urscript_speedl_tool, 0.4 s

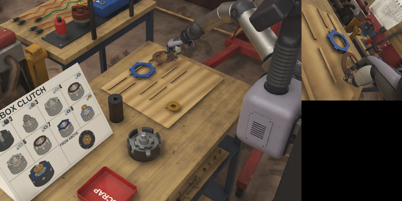R 98 1049 1447, -4 100 2, -93 -4 37, 4, tips 13 28 105, 13 51 106, 6 38 53, -8 36 47. Base. Camera 1938, 0 67 74, 100 0 0

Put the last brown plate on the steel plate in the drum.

speedl(in_tool([0.217, -0.044, -0.054, -0.04, -0.02, -0.26]), a=5)
rq_move(255)
set_thumb([0.000, 0.000, 0.000])
set_index([0.000, 0.000, 0.000])
set_middle([0.000, 0.000, 0.000])
set_ring([0.000, 0.000, 0.000])
set_base([0.000, 0.000, 0.000])
